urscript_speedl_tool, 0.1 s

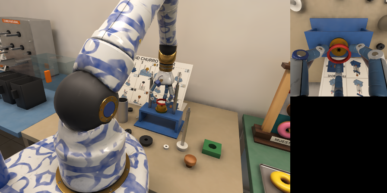R 102 373 737, 0 100 -1, -58 1 81, 54, tips 0 -34 146, 31 18 146, -31 18 146. Base. Camera 511, 2 44 90, 100 -5 0

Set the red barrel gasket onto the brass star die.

speedl(in_tool([0.000, 0.004, 0.016, 0.00, 0.00, 0.00]), a=5)
rq_move(161)
set_thumb([0.000, 0.000, 0.000])
set_index([0.000, 0.000, 0.000])
set_middle([0.000, 0.000, 0.000])
set_base([0.000, 0.000, 0.00])
